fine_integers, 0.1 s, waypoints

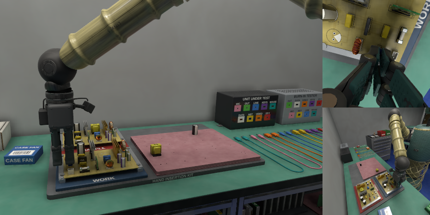R 800 94 72, 0 0 -100, -97 25 0, 4. Camera 144 251 359, 80 -56 -23, -57 -82 3
80009,9387,7172,-19298,24785,29,375

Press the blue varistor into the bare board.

80041,9389,6444,-19435,24696,26,0
